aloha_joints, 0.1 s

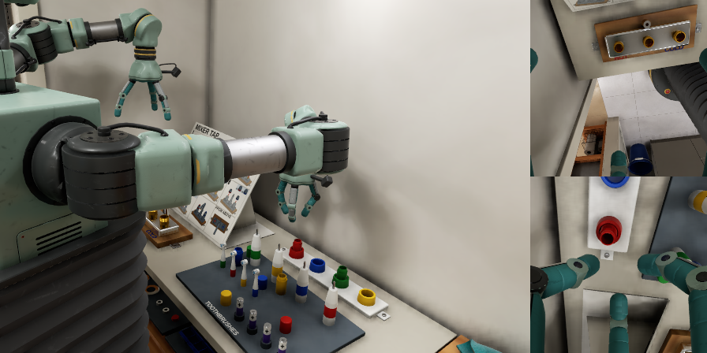R joints 91 30 -96 69 -119 102 50, 614 -220 143, 1 0 -100, -74 67 -1, 40, tips 0 -28 146, 24 14 146, -24 14 146. L joints 114 36 -100 71 -116 124 -98, 576 272 338, 0 0 -100, 0 -100 0, 142, tips 0 82 147, 71 -41 147, -71 -41 147. Torso joints 377. Base. Camera -285 -644 593, 81 47 -34, 52 -85 7
[1.982, 0.622, -1.747, 1.242, -2.031, 2.160, -1.708, 1.00, 0.000, 0.082, 0.147, 0.071, -0.041, 0.147, -0.071, -0.041, 0.147, 1.592, 0.520, -1.680, 1.208, -2.081, 1.774, 0.876, 0.28, 0.000, -0.028, 0.146, 0.024, 0.014, 0.146, -0.024, 0.014, 0.146, 0.377, 0.000, 0.000, 0.000]

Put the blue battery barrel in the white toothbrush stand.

[1.982, 0.622, -1.747, 1.241, -2.031, 2.160, -1.708, 1.00, 0.000, 0.082, 0.147, 0.071, -0.041, 0.147, -0.071, -0.041, 0.147, 1.693, 0.551, -1.687, 1.409, -2.056, 1.858, 0.839, 0.29, 0.000, -0.028, 0.146, 0.024, 0.014, 0.146, -0.024, 0.014, 0.146, 0.377, 0.000, 0.000, 0.000]
